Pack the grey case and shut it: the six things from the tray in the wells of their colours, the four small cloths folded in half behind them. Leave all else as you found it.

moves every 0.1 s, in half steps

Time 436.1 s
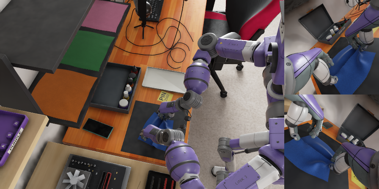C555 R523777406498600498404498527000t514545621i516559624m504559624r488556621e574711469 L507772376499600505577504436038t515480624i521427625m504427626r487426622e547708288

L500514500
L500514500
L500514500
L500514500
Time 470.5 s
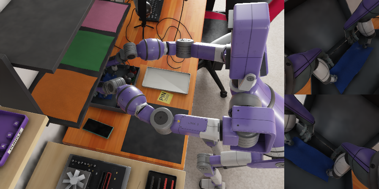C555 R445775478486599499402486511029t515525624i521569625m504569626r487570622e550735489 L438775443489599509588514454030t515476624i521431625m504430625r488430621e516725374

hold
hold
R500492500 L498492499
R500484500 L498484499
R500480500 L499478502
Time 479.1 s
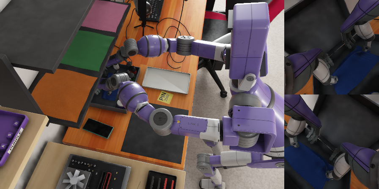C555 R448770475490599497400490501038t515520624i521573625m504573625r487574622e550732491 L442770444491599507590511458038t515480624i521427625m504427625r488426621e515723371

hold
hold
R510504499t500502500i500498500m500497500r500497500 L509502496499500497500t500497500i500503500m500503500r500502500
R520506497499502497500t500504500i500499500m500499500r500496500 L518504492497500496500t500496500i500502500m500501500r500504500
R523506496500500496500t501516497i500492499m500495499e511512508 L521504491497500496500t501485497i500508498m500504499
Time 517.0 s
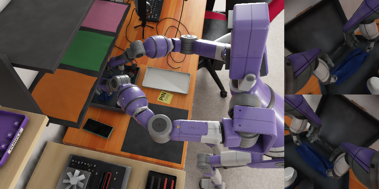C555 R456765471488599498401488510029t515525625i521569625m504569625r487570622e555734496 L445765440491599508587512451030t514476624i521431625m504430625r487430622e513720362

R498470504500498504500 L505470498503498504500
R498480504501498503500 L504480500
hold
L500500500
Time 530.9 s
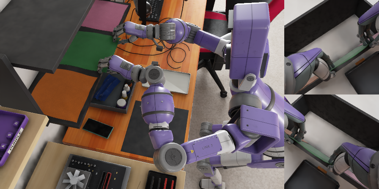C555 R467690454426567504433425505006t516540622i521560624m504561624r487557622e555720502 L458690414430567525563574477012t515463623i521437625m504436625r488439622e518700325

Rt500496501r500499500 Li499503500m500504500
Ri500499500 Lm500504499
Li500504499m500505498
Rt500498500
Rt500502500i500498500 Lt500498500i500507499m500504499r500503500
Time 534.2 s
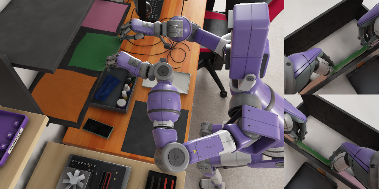C555 R474684452425566504434425504000t515552619i523555625m503552624r487549622e555717502 L466684413429566525562575478000t514445620i522441625m504443624r488448619e519696323

R503496504
hold
L498498495501500503500
hold
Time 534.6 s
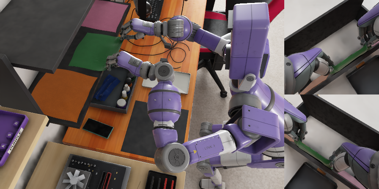C555 R475684452425566504434425504000t515552619i523555625m503552624r487549622e555717502 L466683413429566526562575477000t514445620i522441625m504443624r488448619e519696323

hold
R509490500501502503500 L507490495
R520482497 L516482495502498501500
R523478495501500503500 L522478494
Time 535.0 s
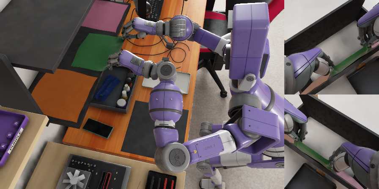C555 R477681451424565504435424504000t515552619i523555625m503552624r487549622e555716502 L468681413429565526561576478000t514445620i522441625m504443624r488448619e519695323

R523476495501500503500 L523478495501500503500
R529474493500500504500 L529474493501500503500
R536472492500500504500 L534470491502498505500
R541470493500500504500 L539470492
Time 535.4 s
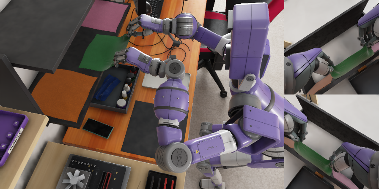C555 R484676450422563504437422504000t515552619i523555625m503552624r487549622e555713502 L475675411427563526559578479000t514445620i522441625m504443624r488448619e520692323

R540468494500500504500 L539470492503500504500
R538470493500500504500 L537470491503500504500e509478491
R536472492502500505500 L537472491502500505500
R536476492 L537476491
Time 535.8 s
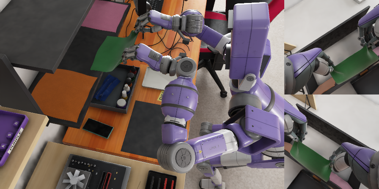C555 R492669448420560504440420504000t515552619i523555625m503552624r487549622e555708503 L483669410425560527556580480000t514445620i522441625m504443624r488448619e522688321

R536480492501500503500 L534482491501500503500
R536482492 L534482491501500503500
R536482492501500503500 L534482491501500503500
R536484492501500503500 L536482492501500503500
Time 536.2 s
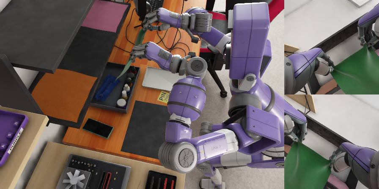C555 R500665446419558505442419504000t515552619i523555625m503552624r487549622e555704503 L491665408423558527555581481000t514445620i522441625m504443624r488448619e523685321

R532486495501500503500e511472506 L532484495501500503500
R516498500e516482513 L516500500
R500512504 L500512504
R491520509 L490520506
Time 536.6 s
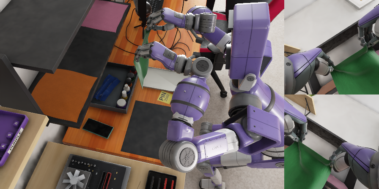C555 R502666446418558505443418503000t515552619i523555625m503552624r487549622e557701505 L494665408423557528554582481000t514445620i522441625m504443624r488448619e523684321

R491520509 L491520509e498504499
R493518508 L493518508
R492522510 L492520507
R484532516498500499500 L485532515
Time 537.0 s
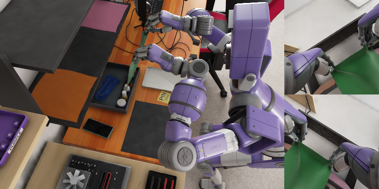C555 R501670448418558505443418503000t515552619i523555625m503552624r487549622e559705507 L492670410423557528554582481000t514445620i522441625m504443624r488448619e522686322

R478542524499500497500 L479542522499500497500
R475548530 L476548528
R477550530499500497500 L476550528499500497500
R478548527500500496500 L477548526497500496500e489518517
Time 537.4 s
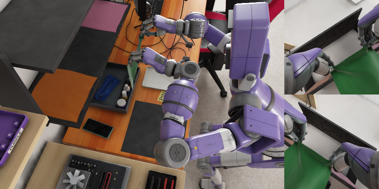C555 R495681454420560504440420504000t515552619i523555625m503552624r487549622e565713511 L487681416424559527556580480000t514445620i522441625m504443624r488448619e519691326

R476548528500500496500 L476548528
R476548528 L476546528499500497500
R477548529499500497500 L477548526500500496500
R483542527500500496500 L482542524500500496500
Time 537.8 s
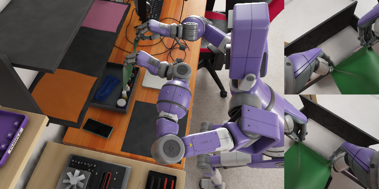C555 R491691460421562504438421504000t515552619i523555625m503552624r487549622e572720515 L482691422426562527558579479000t514445620i522441625m504443624r488448619e516696330

R486538526500500496500 L487538525497500496500
R487536525500500496500 L487536525497500496500e493510521
R487536527498500495500e520526504 L487536525498500495500e494510519
R488536526 L488536523e494512519
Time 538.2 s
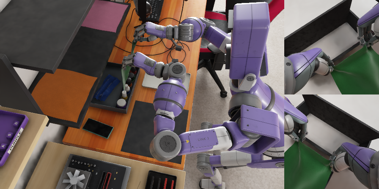C555 R488699465424565504435424504000t515552619i523555625m503552624r487549622e577724517 L479699427428565526561576478000t514445620i522441625m504443624r488448619e515699335

R487538525500500496500 L488536523499500497500
R488534526500500496500 L488534523497500496500
R489532524500502496500 L488534523498500495500
R494520515 L492522514
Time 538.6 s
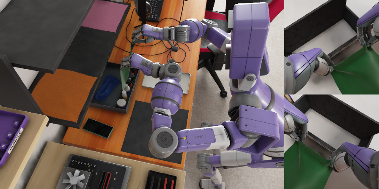C555 R485707470426567505433426505000t515552619i523555625m503552624r487549622e582728518 L476707432430567525563574477000t514445620i522441625m504443624r488448619e513703340

R497508505
hold
hold
hold
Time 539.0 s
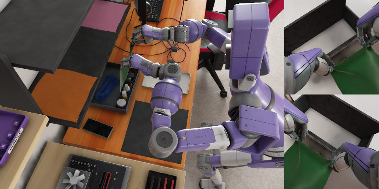C555 R485707471426567505433426505000t515552619i523555625m503552624r487549622e582728518 L476707433430567525563574477000t514445620i522441625m504443624r488448619e513704340

hold
hold
hold
hold
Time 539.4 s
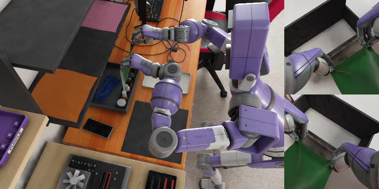C555 R485707471426567505433426505000t515552619i523555625m503552624r487549622e582728518 L476707432430567525563574477000t514445620i522441625m504443624r488448619e513704340

hold
hold
hold
hold
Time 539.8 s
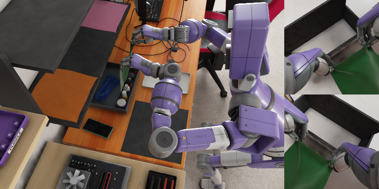C555 R485707471426567505433426505000t515552619i523555625m503552624r487549622e582728518 L476707432430567525563574477000t514445620i522441625m504443624r488448619e513704340

hold
hold
hold
hold
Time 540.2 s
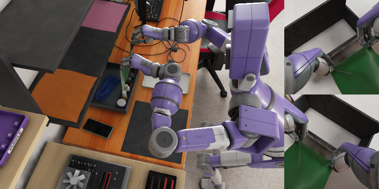C555 R485707471426567505433426505000t515552619i523555625m503552624r487549622e582728518 L476707432430567525563574477000t514445620i522441625m504443624r488448619e513704340

hold
hold
hold
hold
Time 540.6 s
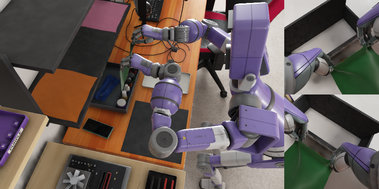C555 R485707471426567505433426505000t515552619i523555625m503552624r487549622e582728518 L476707432430567525563574477000t514445620i522441625m504443624r488448619e513704340

hold
hold
hold
hold
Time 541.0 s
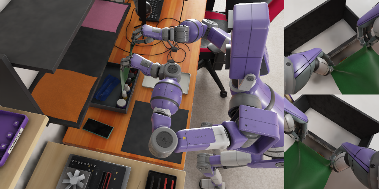C555 R485707471426567505433426505000t515552619i523555625m503552624r487549622e582728518 L476707432430567525563574477000t514445620i522441625m504443624r488448619e513704340

hold
hold
R492506502499500497500 L492506502
R483512507 L482512504499500497500
R478516506499500497500 L477516505
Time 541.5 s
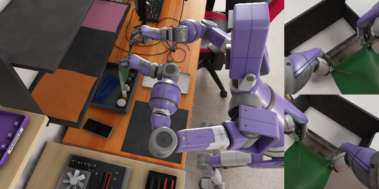C555 R483709471427568504432427505000t515552619i523555625m503552624r487549622e581728518 L474709433431568525564573477000t514445620i522441625m504443624r488448619e513704340

R478516506499500497500 L479516505499500497500
R478516506500500496500 L479516505499500497500
R479516505m502491496 L479516505499500497500
R484518505 L482520504499500497500e500500500
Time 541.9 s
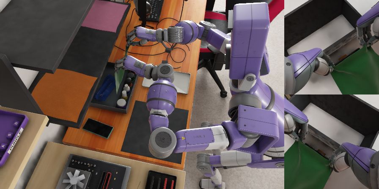C555 R478712472428570504431428505000t515552619i523555625m503552624r487549622e579729517 L470712434432569525565572477000t514445620i522441625m504443624r488448619e513706341

R486524504501500498500 L487524502e500504500
R489528503 L490524501
R490528501 L488526500498500499500
R489526503498500499500 L488526500
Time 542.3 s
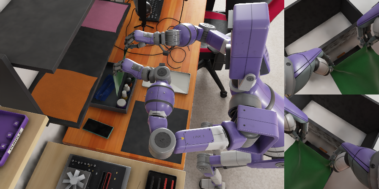C555 R476718473429570504430429505000t516552619i523555625m504552624r487549622e580732516 L467718435433570524566571476000t514445620i522441625m504443624r488448619e513708341

R489528503499500497500 L489528503499500497500
R491526504 L490528501
R494526503 L493528501
R493528501499500497500e500522491 L493528501
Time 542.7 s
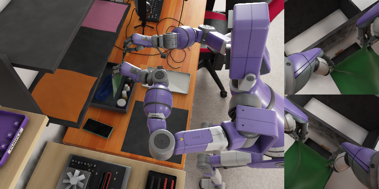C555 R474724473430571504429430505000t516552619i523555625m504552624r487549622e580734515 L465724435434571524567570476000t514445620i522441625m504443624r488448619e513712341

R493526501e499532486 L492528502498500499500
R491524500501498498500e495554472 L492528502499500497500
R492526502e493574458 L492526502
R490526506499502497500e495558463 L490522501
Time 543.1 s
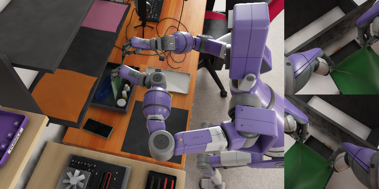C555 R472730474431572503428431504000t516552619i523555625m504552624r487549622e579746509 L464729436435572524568570476000t514445620i522441625m504443624r488448619e513715342

R487520507e494528478 L487518502499500497500
R486516504501500498500e493514487 L485516503
R485516503e492510489 L483516502499498497500
R479514505499500497500 L478516502
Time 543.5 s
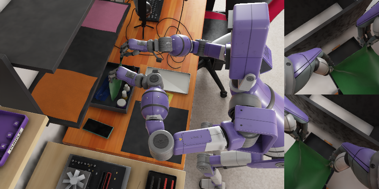C555 R469733475432573504427432505000t516552619i523555625m504552624r487549622e578750505 L460733436436573523569568476000t514445620i522441625m504443624r488448619e513716343

R477514505 L476516503499500497500
R474516506501500498500 L475516504e499498506
R474516506501500498500 L474514506499500497500
R476514507499500497500 L475514504499500497500
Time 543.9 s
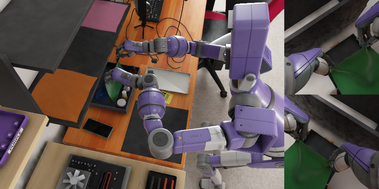C555 R464737476433574503426433505000t516552619i523555625m504552624r487549622e575750504 L455737438437574523570567475000t514445620i522441625m504443624r488448619e513717345

R477514505500500496500 L476514503497500496500
R477514505500500496500 L476514503497500496500
R478514506500500496500 L476514503497500496500
R478514506500500496500 L477516505498500495500
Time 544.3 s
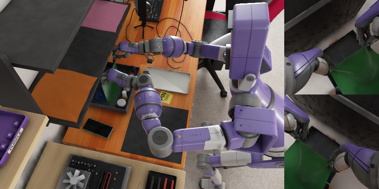C555 R459740477436577503423436505000t516552619i523555625m504552624r487549622e572749502 L450740439440577521572564474000t514445620i522441625m504443624r488448619e512718347

R477514505500500496500 L477514505
R477514505500500496500 L476514503500500496500
R477514505500502496500 L476516503498500495500
R478514506500502496500 L477516504e500496513
